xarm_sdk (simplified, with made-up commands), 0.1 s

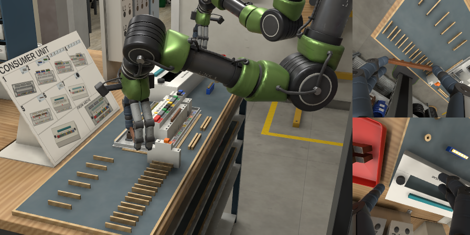R 407 -612 1028, 15 4 -99, -25 97 0, 104, tips 0 -61 145, 12 59 147, -12 61 147. L 515 252 1066, 0 0 -100, 44 -90 0, 86, tips 0 49 146, 12 -50 146, -12 -56 147. Base. Camera 365 1133 1509, 6 -91 -41, -100 -8 1
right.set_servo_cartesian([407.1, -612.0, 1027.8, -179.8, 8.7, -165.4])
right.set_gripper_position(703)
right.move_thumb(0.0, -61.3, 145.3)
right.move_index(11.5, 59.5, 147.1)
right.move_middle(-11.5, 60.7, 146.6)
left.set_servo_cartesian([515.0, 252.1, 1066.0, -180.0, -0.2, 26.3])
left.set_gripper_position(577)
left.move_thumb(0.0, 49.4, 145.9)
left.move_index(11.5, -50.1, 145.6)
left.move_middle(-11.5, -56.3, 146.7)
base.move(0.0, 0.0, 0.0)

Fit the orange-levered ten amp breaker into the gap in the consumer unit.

right.set_servo_cartesian([403.9, -519.2, 1027.1, -179.3, 6.7, -152.9])
right.set_gripper_position(705)
right.move_thumb(0.0, -61.1, 145.2)
right.move_index(11.5, 59.3, 147.0)
right.move_middle(-11.5, 60.4, 146.6)
left.set_servo_cartesian([514.9, 252.2, 1066.0, -180.1, -0.1, 26.3])
left.set_gripper_position(476)
left.move_thumb(0.0, 40.2, 146.0)
left.move_index(11.5, -38.9, 145.3)
left.move_middle(-11.5, -56.0, 146.7)
base.move(0.1, 0.1, 0.0)
